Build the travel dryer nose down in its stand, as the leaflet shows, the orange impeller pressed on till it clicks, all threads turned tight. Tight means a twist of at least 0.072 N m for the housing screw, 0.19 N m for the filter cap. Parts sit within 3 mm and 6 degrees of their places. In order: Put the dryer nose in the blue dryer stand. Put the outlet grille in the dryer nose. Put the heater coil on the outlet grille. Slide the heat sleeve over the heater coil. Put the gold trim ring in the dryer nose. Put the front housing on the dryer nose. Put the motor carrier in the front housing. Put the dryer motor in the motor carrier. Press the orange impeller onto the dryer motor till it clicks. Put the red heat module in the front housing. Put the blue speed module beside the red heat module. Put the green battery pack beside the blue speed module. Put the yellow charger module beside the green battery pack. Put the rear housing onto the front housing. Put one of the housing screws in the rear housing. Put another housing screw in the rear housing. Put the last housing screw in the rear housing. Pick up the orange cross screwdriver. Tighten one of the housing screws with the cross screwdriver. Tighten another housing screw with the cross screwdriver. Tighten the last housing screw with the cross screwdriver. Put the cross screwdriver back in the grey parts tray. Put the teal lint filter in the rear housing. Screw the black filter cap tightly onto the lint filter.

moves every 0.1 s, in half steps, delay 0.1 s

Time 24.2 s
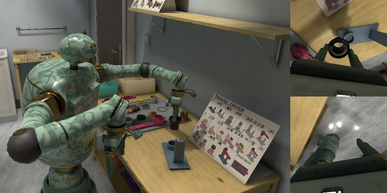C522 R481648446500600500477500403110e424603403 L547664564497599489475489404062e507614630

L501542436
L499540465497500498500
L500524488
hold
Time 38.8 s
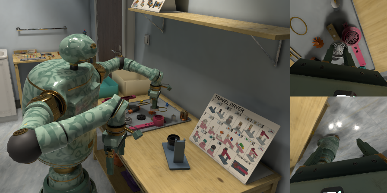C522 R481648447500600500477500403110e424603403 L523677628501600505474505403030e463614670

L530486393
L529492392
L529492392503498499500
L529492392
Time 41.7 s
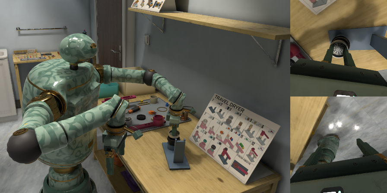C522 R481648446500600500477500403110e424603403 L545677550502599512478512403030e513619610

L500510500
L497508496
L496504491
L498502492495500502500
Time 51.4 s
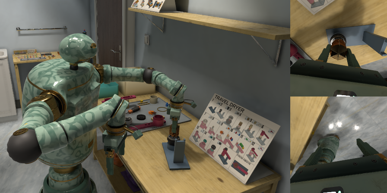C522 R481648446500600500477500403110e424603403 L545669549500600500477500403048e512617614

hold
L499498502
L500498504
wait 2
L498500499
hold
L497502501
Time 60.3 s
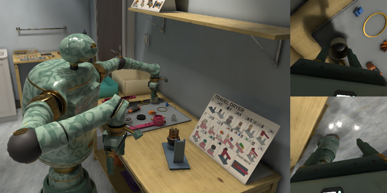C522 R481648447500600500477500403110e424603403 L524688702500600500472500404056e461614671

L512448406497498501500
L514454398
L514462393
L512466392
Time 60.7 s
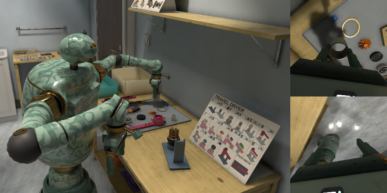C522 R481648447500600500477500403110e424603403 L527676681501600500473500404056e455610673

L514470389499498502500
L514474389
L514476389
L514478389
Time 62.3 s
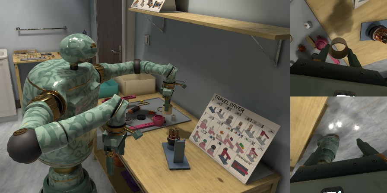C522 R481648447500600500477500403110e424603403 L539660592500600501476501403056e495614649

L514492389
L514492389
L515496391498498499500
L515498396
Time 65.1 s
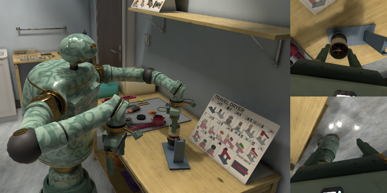C522 R481648446500600500477500403110e424603403 L545669550500600500478500403056e512618615

L497510501
L499510502500500500500
L500512500
L498512499
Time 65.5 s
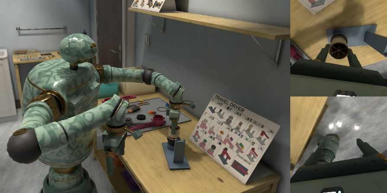C522 R481648446500600500477500403110e424603403 L545672550501600500477500403056e512620615

L498510499
L499508502
L499506502
hold
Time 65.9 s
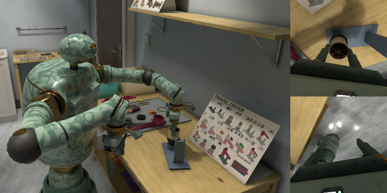C522 R481648446500600500477500403110e424603403 L545673550501600500478500403056e512621615

hold
L500500500
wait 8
L500500500500500500510
hold
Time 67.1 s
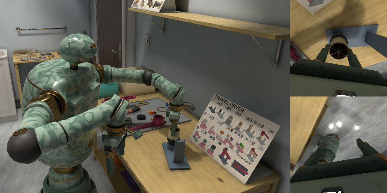C522 R481648446500600500477500403110e424603403 L545673550501600500478500403056e512620615

hold
hold
L497492501
L497484501
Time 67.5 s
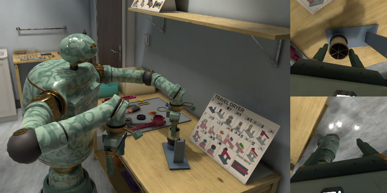C522 R481648446500600500477500403110e424603403 L545674550501600500478500403066e512621615

L500472500
L500462500
L499458511
L497462530
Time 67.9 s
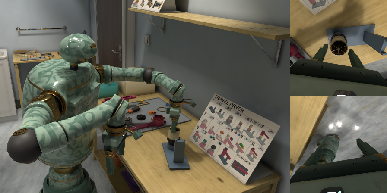C522 R481648446500600500477500403110e424603403 L545667550501600500478500403066e512617615

L494476559500498500518
L495492591500496500500
L494504609
L494512613499498502500
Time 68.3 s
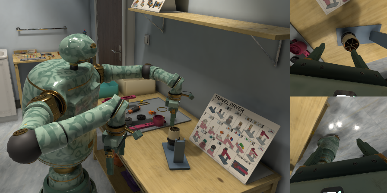C522 R481648446500600500477500403110e424603403 L544664567501600500479500402084e507615630

L492516612500498500500
L493520611502496501500
L493522611502496501500
L493524611
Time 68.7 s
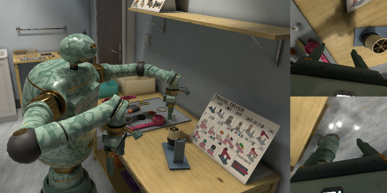C522 R481648446500600500477500403110e424603403 L543668590501600500481500402084e496617647

L493524611500498500500
L493526611500496500500
L494526609
L494528609502496501500
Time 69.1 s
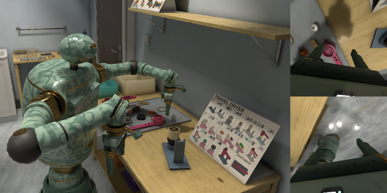C522 R481648447500600500477500403110e424603403 L541674613501600500483500401084e484618659

L494528609
L494528609
L494530609501496498500
L495532607
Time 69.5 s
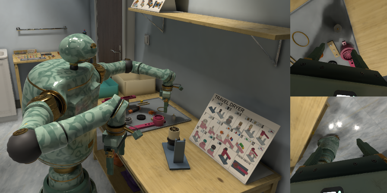C522 R481648447500600500477500403110e424603403 L540679634500600500485500401084e476618664

L493532606
L492534608500498500500
L494536604500496500500
L495538603
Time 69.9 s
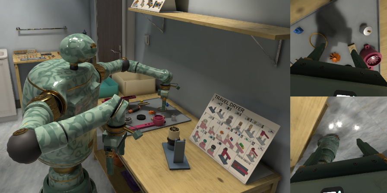C522 R481648447500600500477500403110e424603403 L539687659500600499487499401084e468617668

L495536587503498499500
L496532564503498499500
L497522537
L500510516
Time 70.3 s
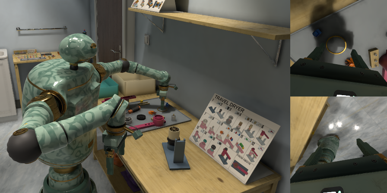C522 R481648447500600500477500403110e424603403 L538694672500600500489500401084e468618668

hold
hold
hold
L498500499
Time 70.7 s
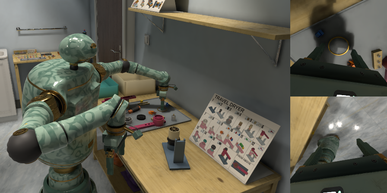C522 R481648447500600500477500403110e424603403 L538695673500600500489500401084e469619668

hold
L498508499
L501516498
L501520498
L500516500
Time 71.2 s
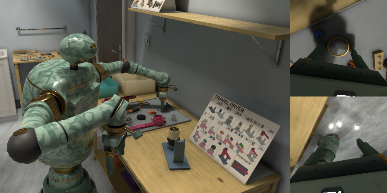C522 R481648447500600500477500403110e424603403 L539697673500600500489500401084e469620667

L499508502
L500504500
hold
hold
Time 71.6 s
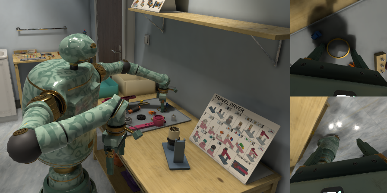C522 R481648447500600500477500403110e424603403 L539699673500600500489500401084e470620667

L499498502500500500483
hold
hold
L498500499500500500495
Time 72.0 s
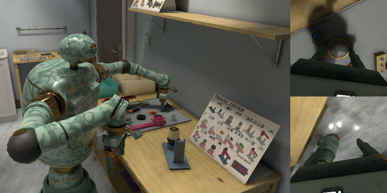C522 R481648447500600500477500403110e424603403 L539699673500600500489500401070e470620667

hold
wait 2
L499484481
L501470457
L503460429500498500500
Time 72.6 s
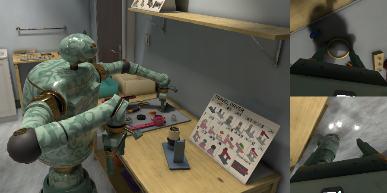C522 R481648447500600500477500403110e424603403 L539696669500600500489500401070e469619668

L505458409
L506458396
L505458393497498501500
L504460390
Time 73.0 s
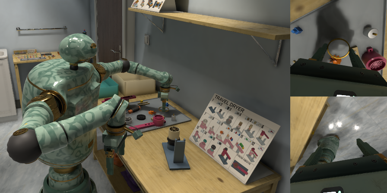C522 R481648447500600500477500403110e424603403 L540688651500600501490501401070e469618667

L506462391
L507464389499498502500e541500477
L504464390
L504464390
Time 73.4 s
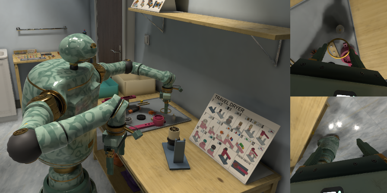C522 R481648447500600500477500403110e424603403 L541679626500600500491500400070e478618663

L504468390
L507468389500498500500
L506468391
L504468390
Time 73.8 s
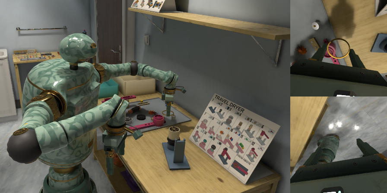C522 R481648447500600500477500403110e424603403 L542674606500600501492501400070e487619656

L504470390497498501500
L505472388
L505474388500498500500
L505476388
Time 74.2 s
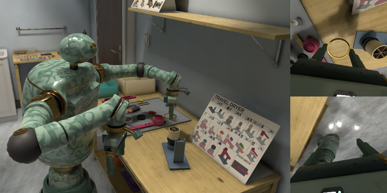C522 R481648447500600500477500403110e424603403 L543668583500600500493500400070e499618643

L505478388
L505484388498498499500
L504492395
L504506420
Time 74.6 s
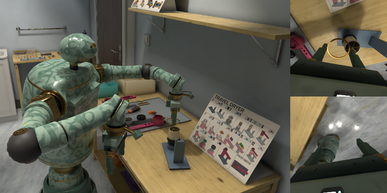C522 R481648446500600500477500403110e424603403 L545664557500600501495501400070e511614621

L503518446
L500516475
hold
hold
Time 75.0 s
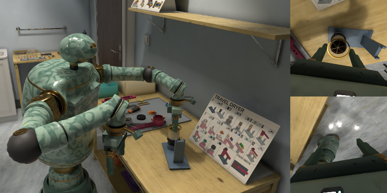C522 R481648446500600500477500403110e424603403 L545666549500600500495500400070e512615614

hold
hold
hold
L500516500
L500532500
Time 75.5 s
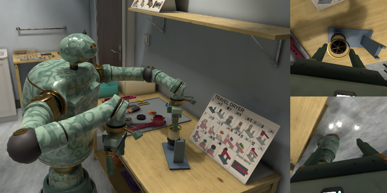C522 R481648446500600500477500403110e424603403 L545667549500600500495500400070e512616615

L500544500
L499544502
L499540502
L499534502
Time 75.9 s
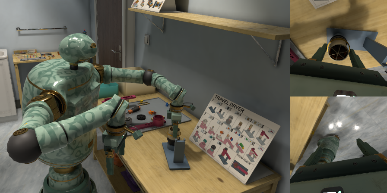C522 R481648446500600500477500403110e424603403 L545676550500600500495500400070e512620614

L500520500
L500506500
hold
hold
hold
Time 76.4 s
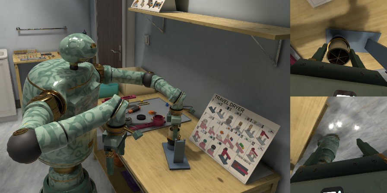C522 R481648446500600500477500403110e424603403 L545679550500600500495500400070e512623614

L497504501
L497508501
L500510500
L500510500
L500512500
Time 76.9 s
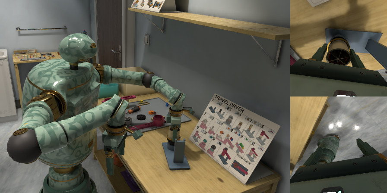C522 R481648446500600500477500403110e424603403 L545681550500600500495500400070e511624614

L500512500
L500510500
L497508501
hold
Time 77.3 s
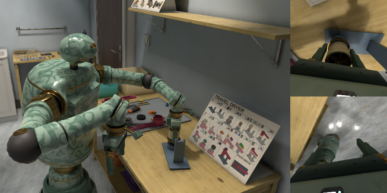C522 R481648446500600500477500403110e424603403 L545683550500600500495500400070e511625614

hold
hold
L500500500500500500500
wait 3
L499500502500500500510
hold
